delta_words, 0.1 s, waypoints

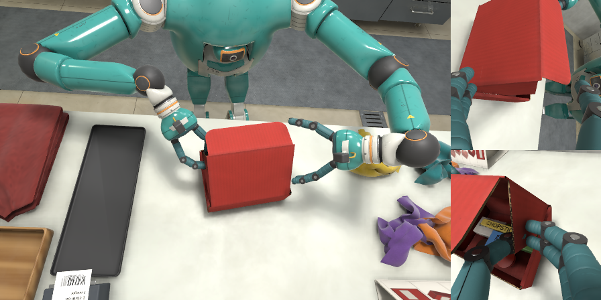R -13 601 255, 56 57 -61, -81 19 -56, 0, tips 0 -9 145, 12 7 145, -12 7 146. L 216 548 268, -76 60 24, -15 -52 84, 126, tips 0 74 146, 12 -73 146, -12 -73 146. Base. Camera 742, 6 90 43, 100 -7 0

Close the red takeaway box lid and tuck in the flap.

R right 0 tipaway 0t500514492i500489496m500496498 L left 24 down 1 near 1 ccw 1 tipright 1t500501500i500500500m500500500 B499501500
